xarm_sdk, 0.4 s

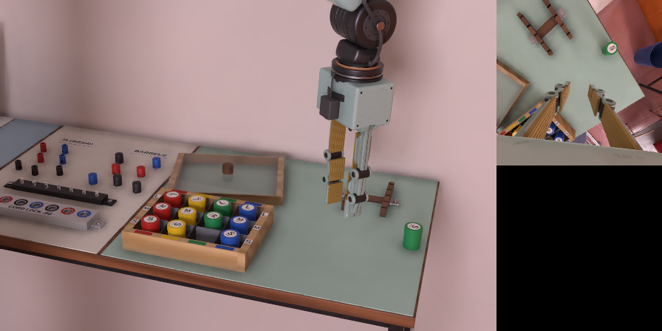R 708 433 98, -2 -1 -100, 57 -82 -1, 50. Base. Camera 677 -787 740, -11 89 -43, 99 13 2
arm.set_servo_cartesian([708.1, 432.9, 97.7, -179.6, 1.2, 34.9])
arm.set_gripper_position(241)
base.move(0.0, 0.0, 0.0)

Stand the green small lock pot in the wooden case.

arm.set_servo_cartesian([807.1, 437.9, 97.0, -180.1, 0.1, 34.8])
base.move(-0.1, 0.0, 0.0)
